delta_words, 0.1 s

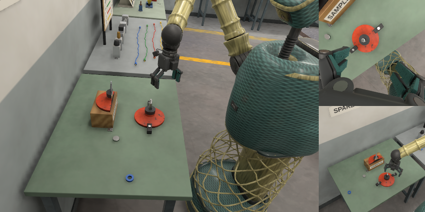R 81 569 913, -1 100 0, 81 1 59, 112. Base. Camera 790, 6 61 79, 100 -9 0

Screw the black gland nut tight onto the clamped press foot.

done
